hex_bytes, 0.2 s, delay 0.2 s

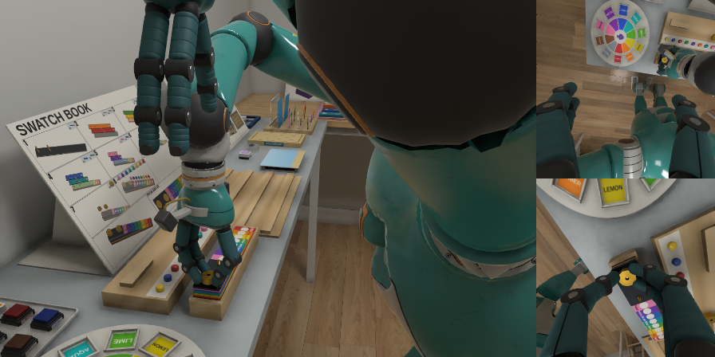R -87 362 542, 0 100 0, -83 0 56, 14, tips 0 -16 145, 12 12 146, -12 17 146. L -71 85 383, 0 100 0, 10 0 99, 126, tips 0 75 145, 12 -74 147, -12 -74 147. Base. Camera 431, 0 36 93, 100 0 0

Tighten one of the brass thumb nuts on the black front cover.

800800800800800800CDE8007CF80280084780180082D801800800800800800800000800800800800800800800800800800800800
